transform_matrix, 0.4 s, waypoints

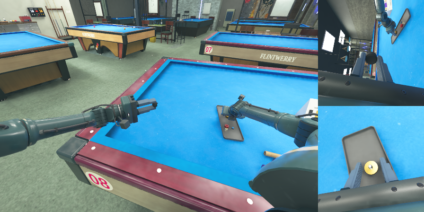R 519 -690 21, 49 -47 -73, -70 -71 -1, 42. L 532 -195 236, 0 -100 0, 11 0 -99, 26. Base. Head -24 36. Camera 109 -36 554, 74 -33 -59, -41 -91 0
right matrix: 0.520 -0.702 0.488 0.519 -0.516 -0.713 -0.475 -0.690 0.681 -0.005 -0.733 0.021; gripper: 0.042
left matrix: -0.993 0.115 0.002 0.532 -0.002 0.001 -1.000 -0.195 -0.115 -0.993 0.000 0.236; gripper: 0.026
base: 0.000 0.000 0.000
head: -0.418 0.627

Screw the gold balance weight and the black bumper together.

right matrix: 0.519 -0.702 0.488 0.519 -0.517 -0.712 -0.474 -0.689 0.680 -0.006 -0.733 0.021; gripper: 0.003
left matrix: -0.994 0.112 0.002 0.532 -0.002 -0.002 -1.000 -0.195 -0.112 -0.994 0.002 0.236; gripper: 0.000
head: -0.416 0.627
